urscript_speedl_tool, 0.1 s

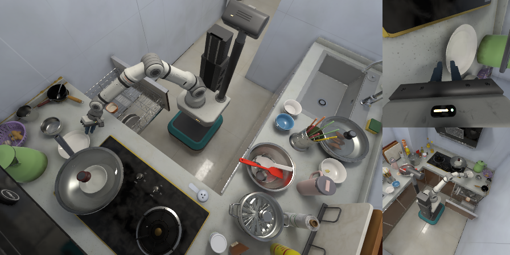R -592 1002 402, -49 75 -44, -56 -66 -50, 19. Base. Camera 1857, 3 92 40, 100 -3 0

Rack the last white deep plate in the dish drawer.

speedl(in_tool([-0.001, 0.001, 0.062, 0.00, 0.00, 0.00]), a=5)
rq_move(210)
set_base([0.000, 0.000, 0.00])
